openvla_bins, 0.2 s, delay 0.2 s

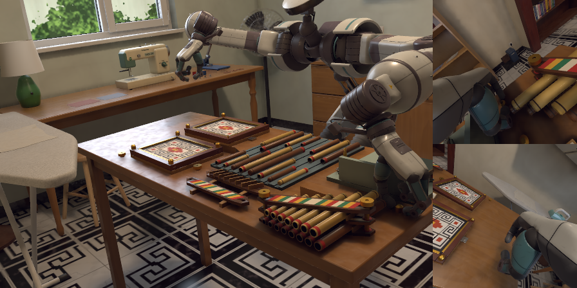R -106 -265 1784, 10 95 30, -82 25 -51, 10, tips 24 37 133, 26 80 135, 9 54 93. L 400 146 924, 10 95 31, -52 -22 83, 10, tips 24 -36 134, 26 -79 135, 8 -54 93. Base. Camera 1265, -10 -95 -31

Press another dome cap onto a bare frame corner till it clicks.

128 128 128 128 128 128 21 128 128 128 128 128 128 128 128 128 128 127 128 128 128 128 5 128 126 128 128 131 128 128 128 128 128 128 128
